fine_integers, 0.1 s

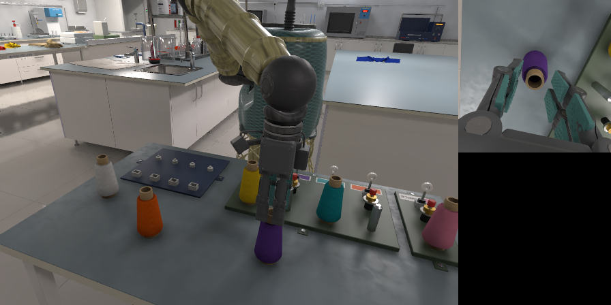R 909 -34 134, 0 0 -100, -98 21 0, 44. Camera 1363 -63 455, -90 -12 -43, -14 99 3
90920,-3417,13357,-19794,24382,-82,4413

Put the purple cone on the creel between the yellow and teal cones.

90943,-3443,12425,-19787,24373,-84,4415
